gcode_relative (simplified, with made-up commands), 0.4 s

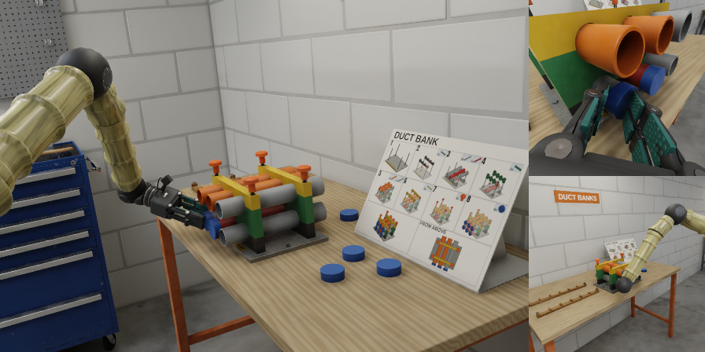R 849 -128 65, 18 -91 -36, -94 -5 -35, 30. Base. Camera -253 -975 526, 84 48 -25, 47 -88 -10

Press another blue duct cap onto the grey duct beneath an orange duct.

G91 G1 X-3.3 Y14.2 Z5.2 A0.6 B0.8 C-1.6 S26.8
M100 (base) 0.0 0.0 -0.1
